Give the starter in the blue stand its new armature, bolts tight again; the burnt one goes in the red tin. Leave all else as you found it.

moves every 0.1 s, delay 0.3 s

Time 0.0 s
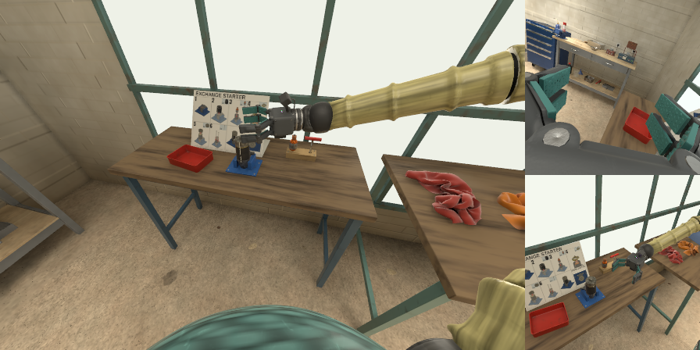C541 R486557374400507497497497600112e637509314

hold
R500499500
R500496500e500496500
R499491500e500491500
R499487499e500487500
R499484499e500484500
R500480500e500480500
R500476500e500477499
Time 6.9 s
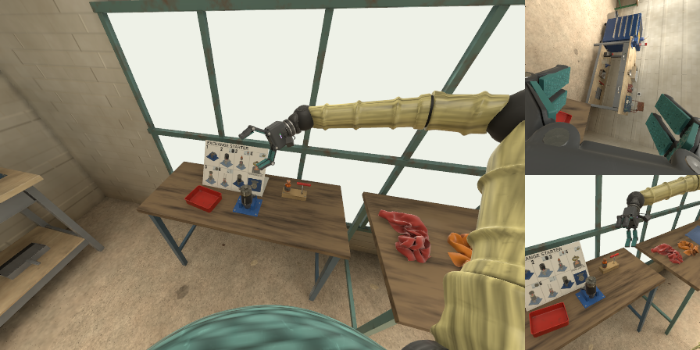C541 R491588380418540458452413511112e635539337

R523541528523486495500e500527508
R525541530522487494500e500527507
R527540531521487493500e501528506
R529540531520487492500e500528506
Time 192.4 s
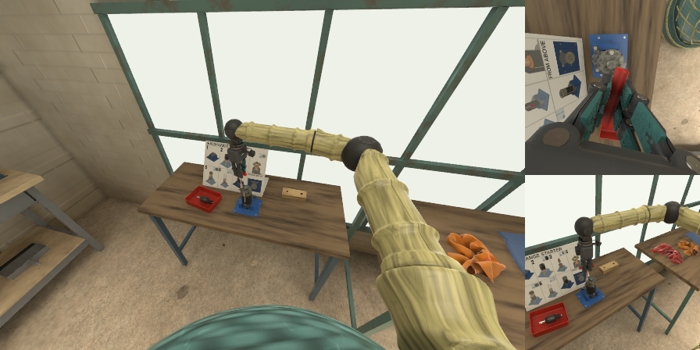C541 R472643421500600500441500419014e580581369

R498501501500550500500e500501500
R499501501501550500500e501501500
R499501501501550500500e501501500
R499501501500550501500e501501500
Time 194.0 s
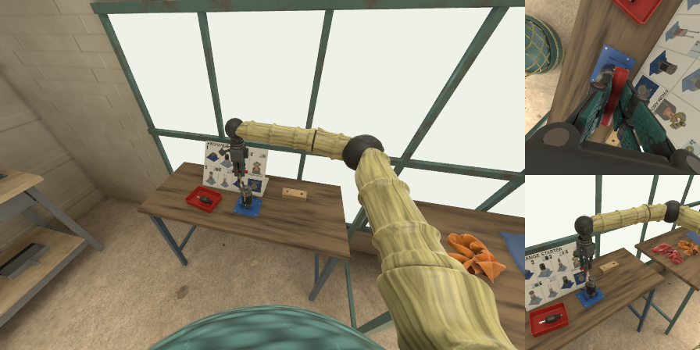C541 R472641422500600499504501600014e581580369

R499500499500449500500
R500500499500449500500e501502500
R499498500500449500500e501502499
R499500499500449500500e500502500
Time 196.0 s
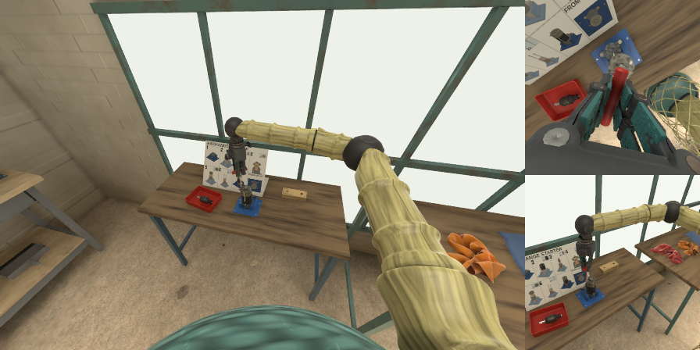C541 R472641421500600500554500416014e581581369

R500499500500448500500e500500500
R500499500500448500500e500500500
R500500500500449500500e500500500
R500501500500459500500
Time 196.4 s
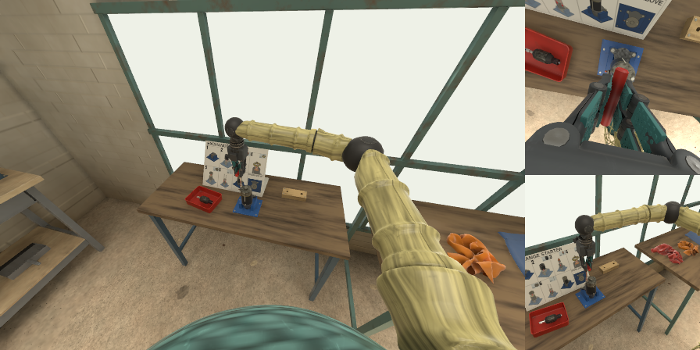C541 R473641421500600500598500478014e581581369

R499502500500479500500
R499503500500494500500
R500506500
R500505500
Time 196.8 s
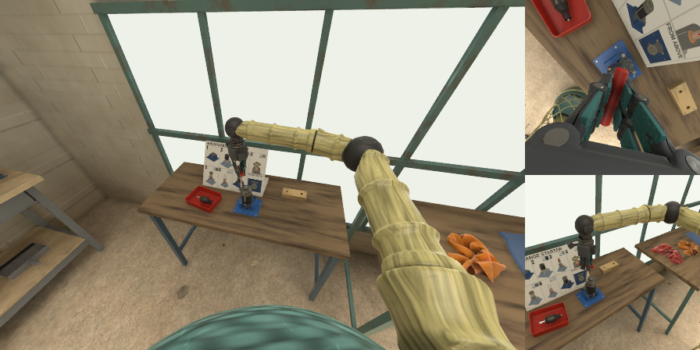C541 R473641421500600500588500548014e581581369

Re502505499
hold
hold
R500501499500521500500e500504500
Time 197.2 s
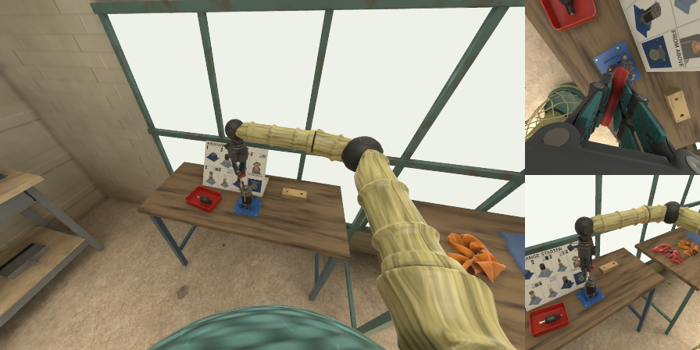C541 R472643422500600500585500553014e581582369

R500501499500542500500
R500501499500549500500e500502500
R499501499500550500500
R499501499500550500500e500501500
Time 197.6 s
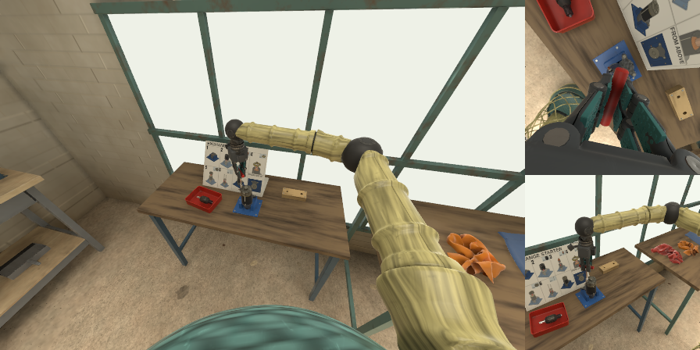C541 R473643422500600500591500541014e581583369

R499501499499550501500
R499501499499549501500
R499501499500550500500
R498501499500550500500
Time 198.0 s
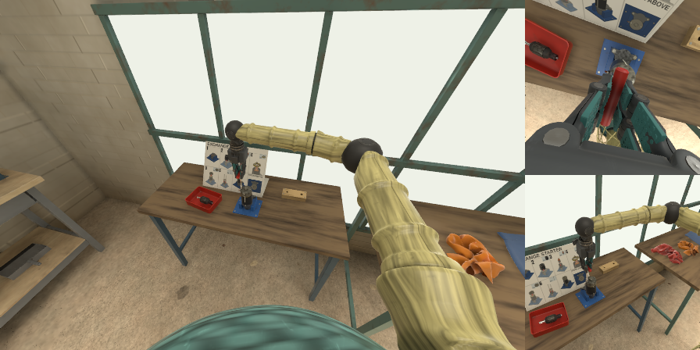C541 R472644421500600500595500468014e581583369

R499501500499550501500
R499501500499550501500
R498501499500550500500e502522501
R498501499500550500500e502526500
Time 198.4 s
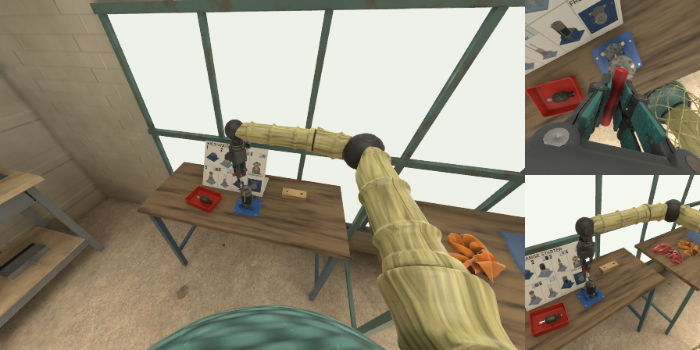C541 R472643421500600500548500412014e580578369

R499501500500550501500e501511500
R499501501500550501500e500504500
R499501500501550500500
R499501501500550500500e500499500
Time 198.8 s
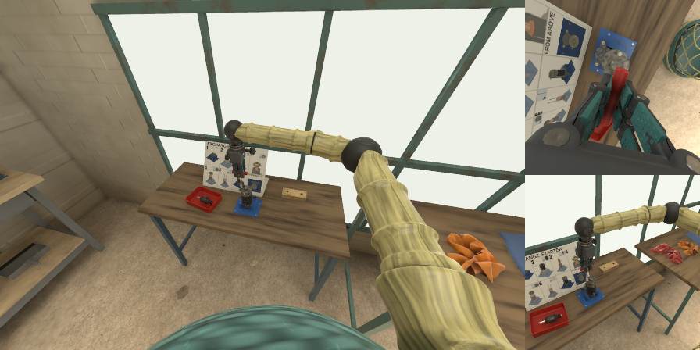C541 R472643421501600500474500403014e580582369

R499501501500550501500e501502500
R499501501500549500500e502503499
R499501500500550500500e500501500
R499501500501550500500e500503500
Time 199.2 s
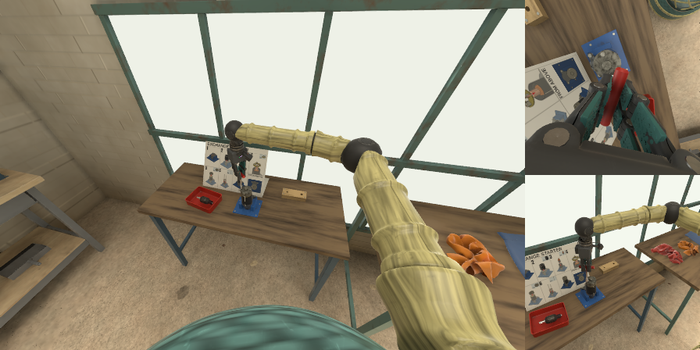C541 R472644421500600500415500447014e580583369

R500501500500550500500
R500501501500550501500e501500500
R500501501500550501500e501502500
R500501500500549500500e500504500
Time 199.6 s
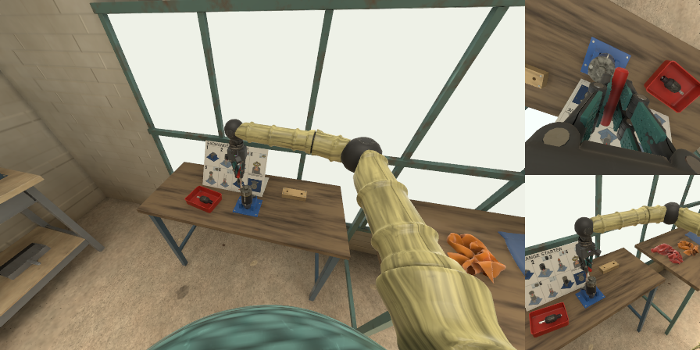C541 R472643421500600500402500519014e580583369

R500501500500550500500
R500501500500550500500e500501500
R500501500500550500500
R500499500500539500500e501500501
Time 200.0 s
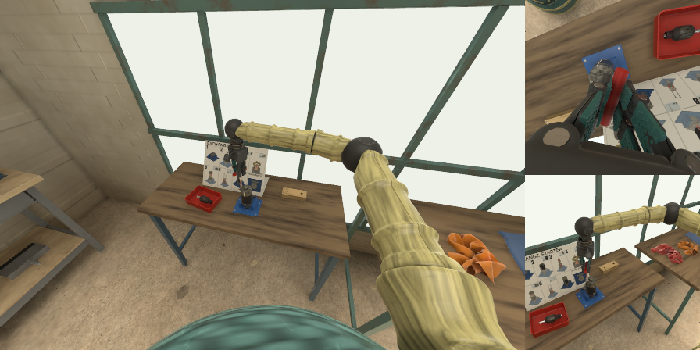C541 R472643422500600500441500581014e580583369

R499495500
R499492500500494500500
R499492500500475501500e501497500
R500497499500463501500e502501500
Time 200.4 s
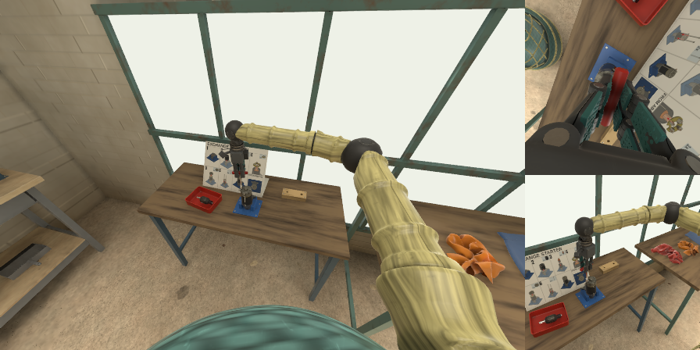C541 R472643422500600500507500600014e580582369

R500499500500455500500e500500500
R500500500500451500500e500500500
R499500499500449500500e500501500
R499500499500449500500e500500500
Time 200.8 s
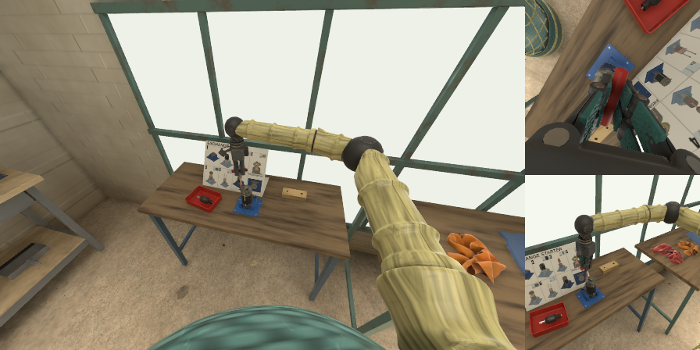C541 R472641422500600500477500597014e581581369

R499499499500448500500e499500501
R500499500500448500500e499500500
R500500499500448500500e500501500
R500500499500449500500e500500500
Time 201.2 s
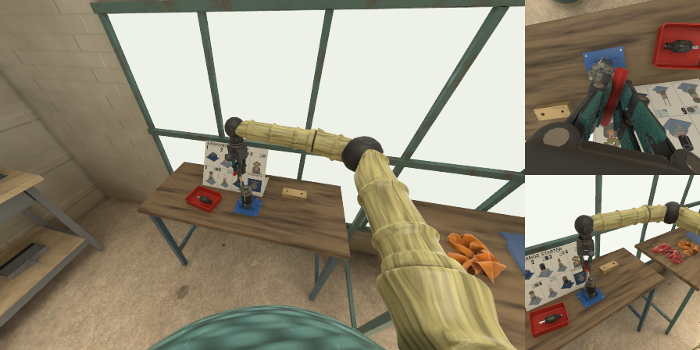C541 R472641422500600500417500555014e580582369

R500500499500448500500e500500500
R499499500500448500500e500499500
R499499500500448500500e500500500
R500499499500449500500e501500500
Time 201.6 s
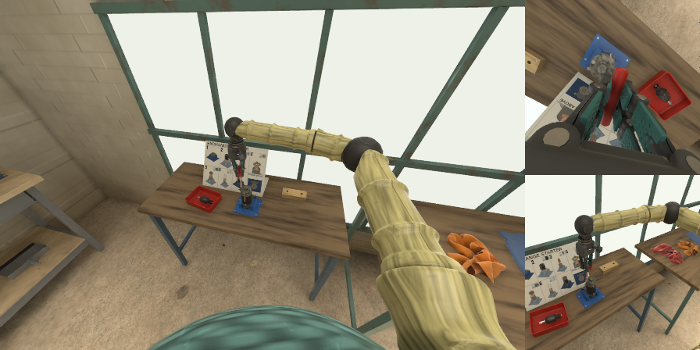C541 R472641421500600500402500481014e580582369

R501500499500449500500e502501501
R501500499500448500500e502500500
R500500500500448500500e501500501
R500500500500449500500e500500500
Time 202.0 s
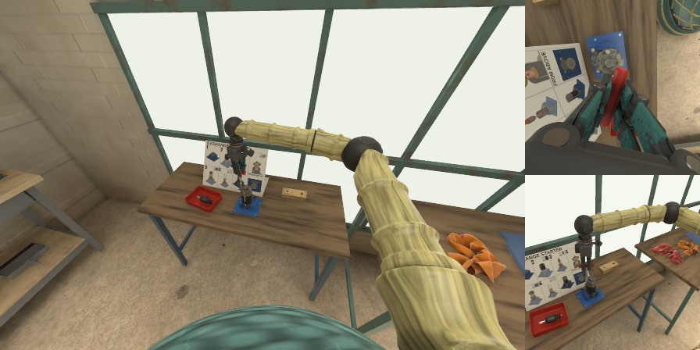C541 R472641421500600499444500417014e580582369

R500499500500448501500e501500500
R500500499500448501500e501501500
R500499500501448500500e501499501
R500499500501448500500e500500500
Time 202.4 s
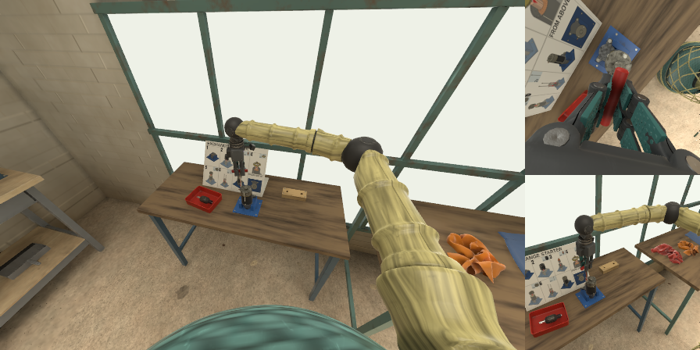C541 R472641421500600500518500402014e580582369

R500500500500449500500e500502500
R500500500500449500500
R500500500500448500500e501499501
R500499500500448500500e500502500
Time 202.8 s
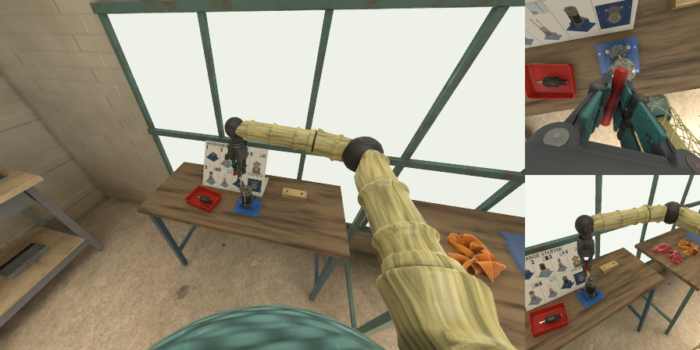C541 R472641421500600500582500443014e581582369

R500500500500448500500e500502500
R499500500500459500500
R499502499500479500500
R500504500
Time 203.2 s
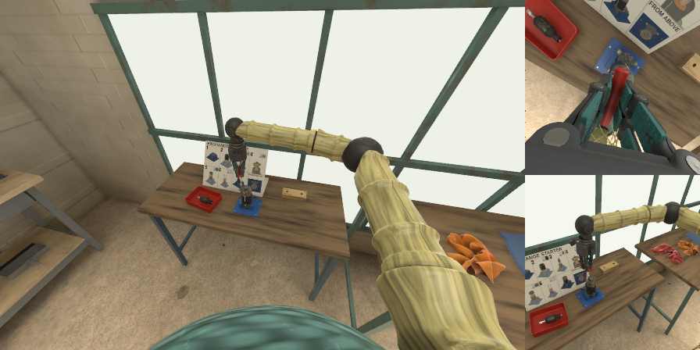C541 R473641421500600500599500517014e581582369

R500506500500499500500
R499505500
hold
hold
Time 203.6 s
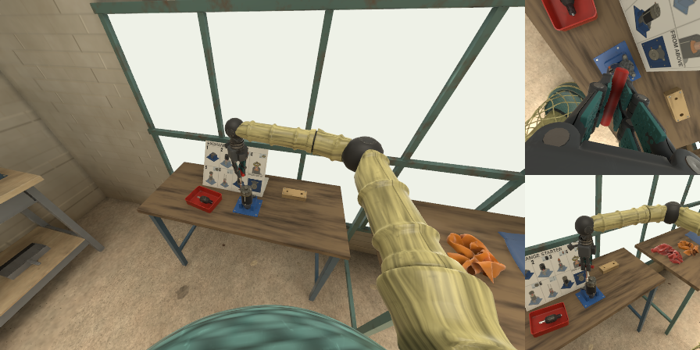C541 R473642422500600500585500552014e581582369

R500501499500521501500
R500501499500542501500
R500501499500550501500
R499501499500550500500
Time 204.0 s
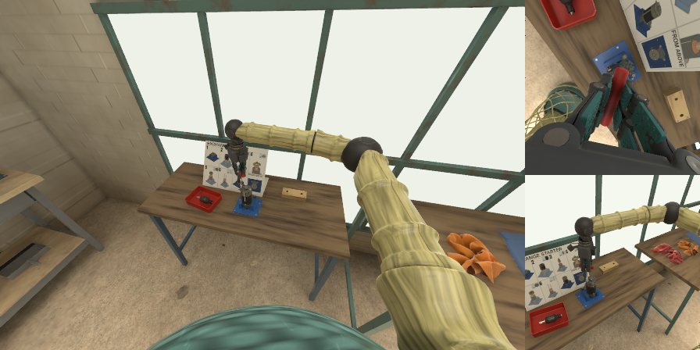C541 R472643422501600500585500553014e580582369

R499501499499550500500
R499501499499550500500
R499501499500549500500
R499501499500549500500
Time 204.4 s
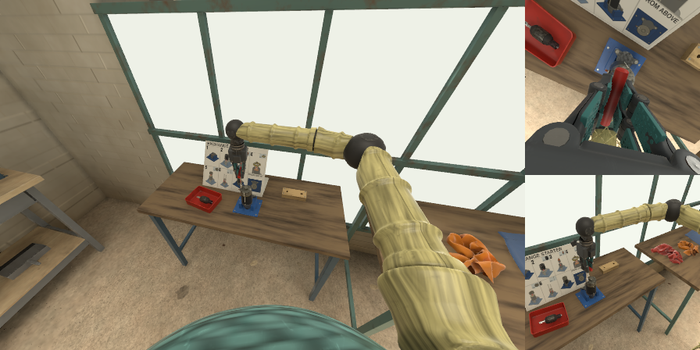C541 R473643421500600500599500487014e581578369

R499501499499550500500
R499501500499550500500
R498501500499550500500
R498501499500550500500
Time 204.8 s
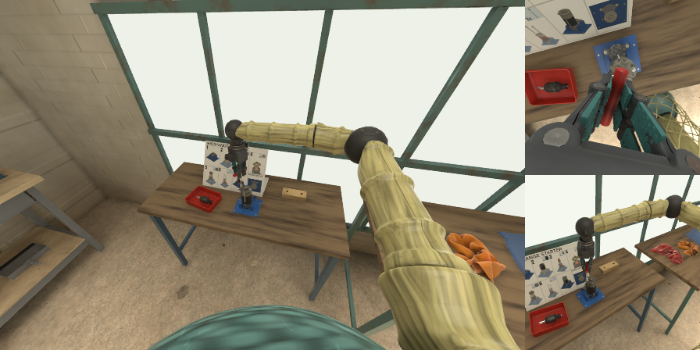C541 R472643421500600501564501423014e580573369

R498501499500550500500e506554502
R499501500500550501500
R501502503500555502500
R501501503500553501500
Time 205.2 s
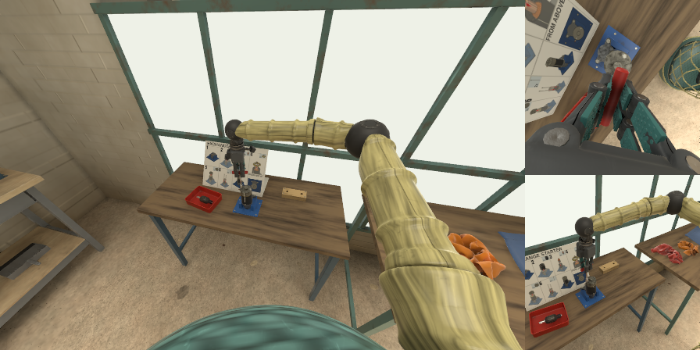C541 R472643421500600500493500400014e579567369

R500500500501551499500
R500500500500550499500
R501500501499550499500
R501500501499551500500
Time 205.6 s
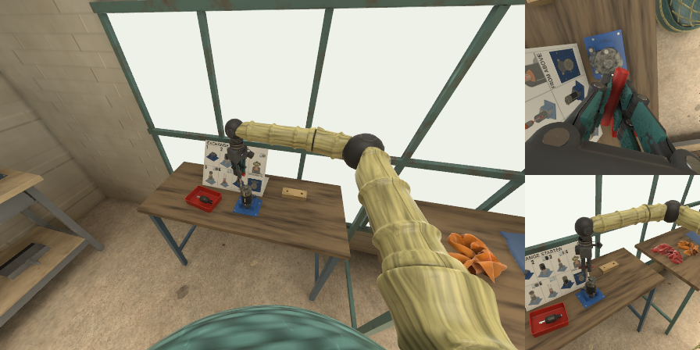C541 R471643421499600499427498432014e580579369

R500500500499550499500
R500500499499550499500
R500500499499550499500
R500500499499550499500e503545502
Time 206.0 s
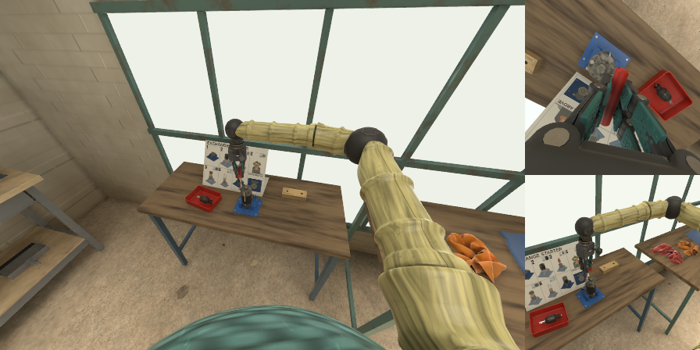C541 R472643422498600500400498501014e580573369

R500500499499550500500
R501502500498553501500
R501501500498552501500
R499500499500550500500
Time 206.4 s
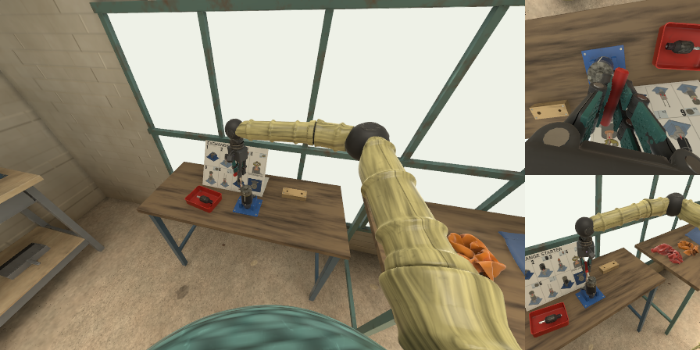C541 R472642422500600501425499567014e580574369

R499498499500539500500
R499494499499517500500
R499492500499494501500
R499493499500476501500
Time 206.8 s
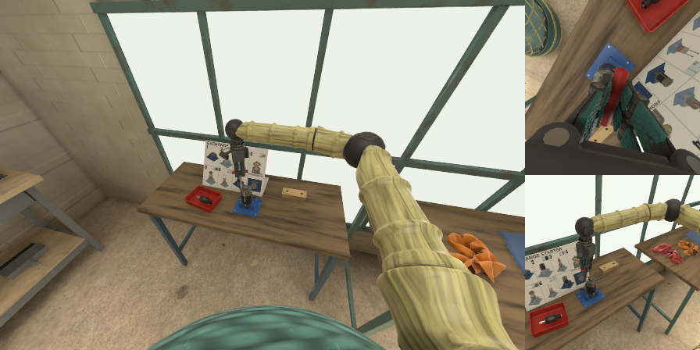C541 R472643422500600501494499600014e580577369

R499496499500463500500
R499499500500455500500
R499500501500450500500
R500500500500449500500
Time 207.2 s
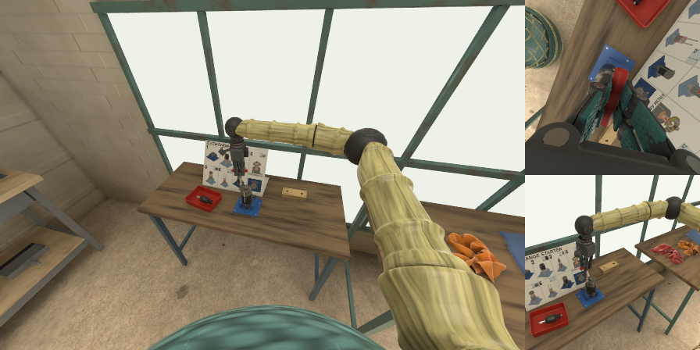C541 R472641422499600500493500600014e580574369

R500499499500448500500
R499499499501448500500
R499500499501449500500
R500500499500449500500
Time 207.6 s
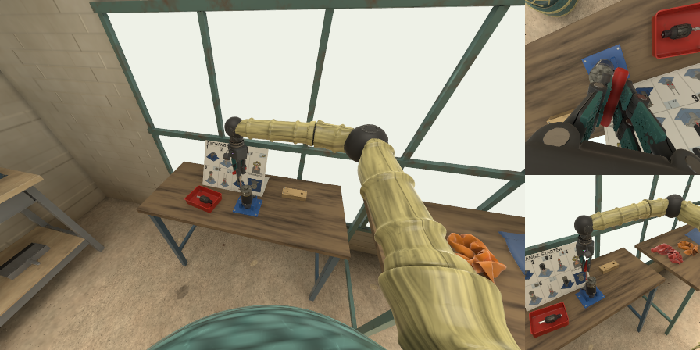C541 R472641422500600500429500570014e580571369

R500499499500448500500
R500499499500448500500
R500499499500449500500
R499500500500448500500
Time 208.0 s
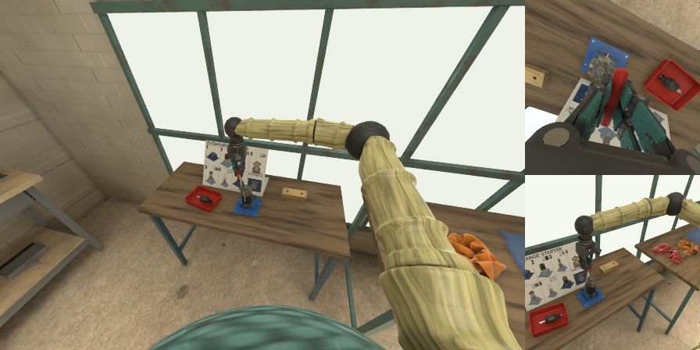C541 R472641421500600500400500501014e579569369

R499500500500448500500e505557503
R500500499500449500500
R504502501500445500500
R502499501501446500500
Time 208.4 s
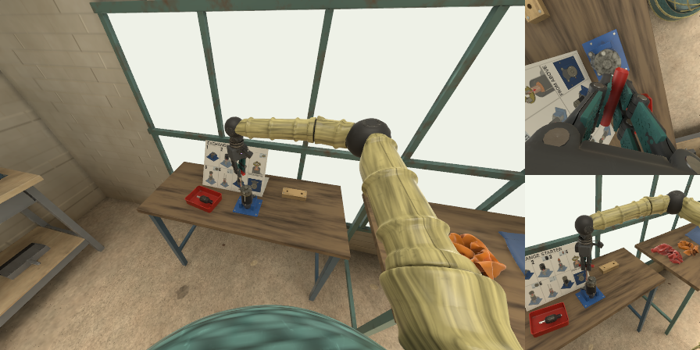C541 R472640421500600500429499430014e579567369

R500499498501448500500
R499499498500448500500
R500500500500448500500e502518501
R501500501500448500500e501524500
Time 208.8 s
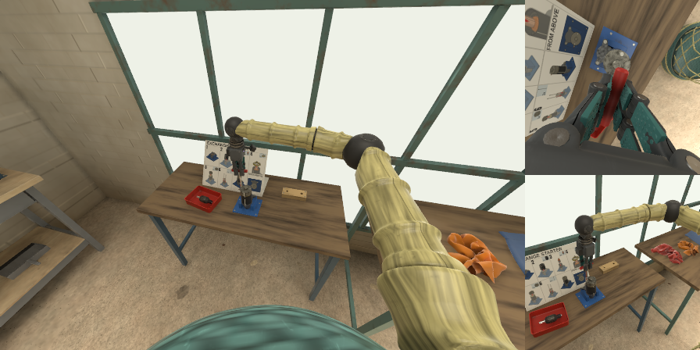C541 R472641421500600500498500400014e580579369

R502502500500449500500
R500499500500449500500e500498500
R499499499500449500500e500501500
R499499500500448500500e500501500
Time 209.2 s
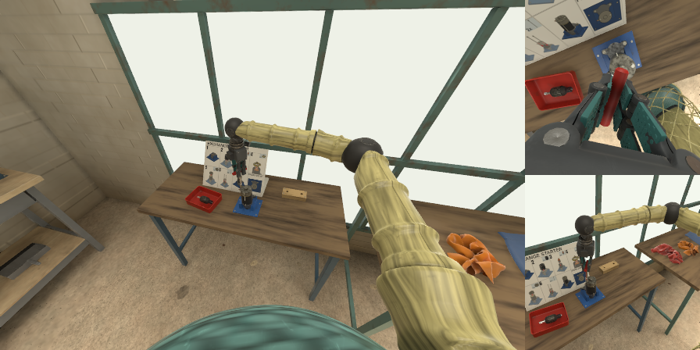C541 R472642421500600500569500428014e581584369

R501499501500448500500
R501500500500448500500
R499500500500458500500
R499502500500479500500
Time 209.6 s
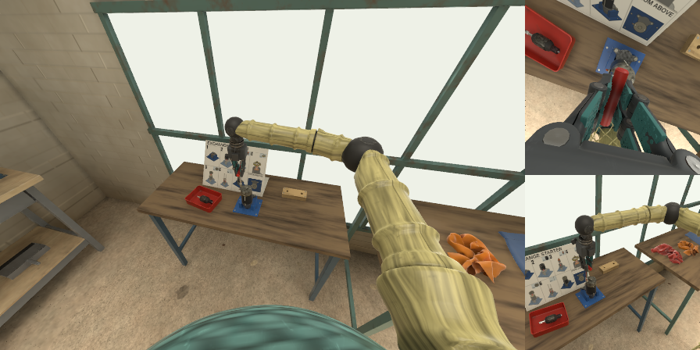C541 R472640421500600500600500497014e581582369

R500504500500494500500
R500506500
R500505499
hold
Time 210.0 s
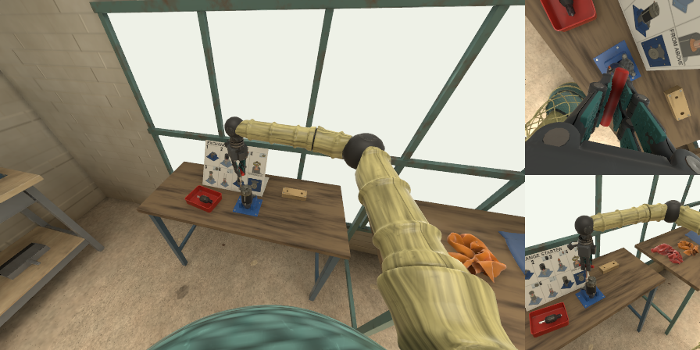C541 R472641422500600500585500552014e581579369

hold
R499500499500521501500e501502500
R499501499500542501500
R499501499500549501500e501501500
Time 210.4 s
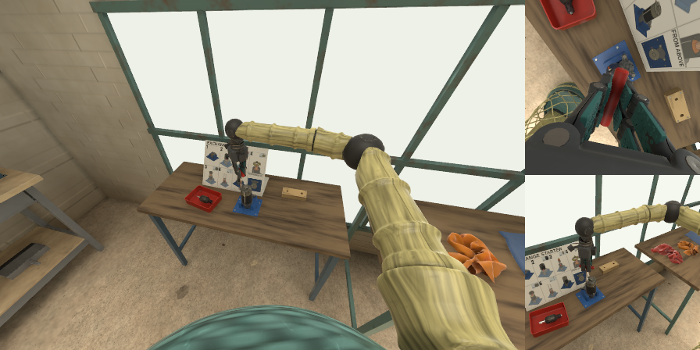C541 R473642421500600500585500553014e581579369

R499501499500550501500
R499501499499550501500e501501500
R499501500499550501500e500502500
R499501499500550500500e500502500
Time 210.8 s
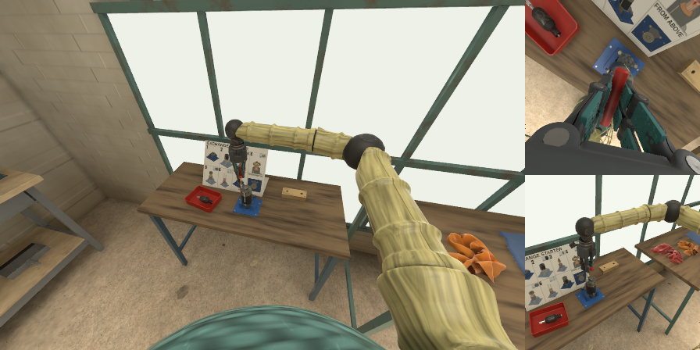C541 R473643421500600500600500506014e581580369

R498501499500550500500
R498501499500550501500e500497500
R498501500500550501500e500500500
R499501500500550501500e501502500
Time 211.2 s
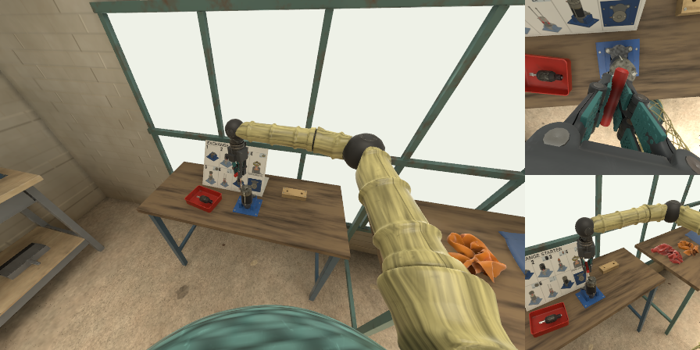C541 R472643421500600500577500436014e581579369

R499501500500550501500e501500500
R498501500500550500500e499501500
R498501500500550500500e499499500
R499501500500550500500e500499500
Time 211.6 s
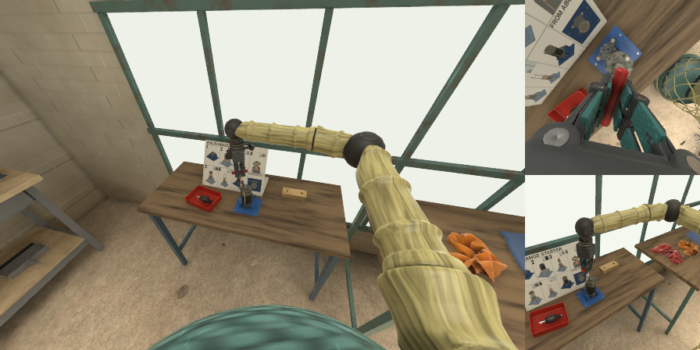C541 R472642421500600500512500401014e580578369

R499501500500550501500e501499500
R499501500500550501500e501500500
R499501500500550500500e500500500
R499501501500549500500e500501500
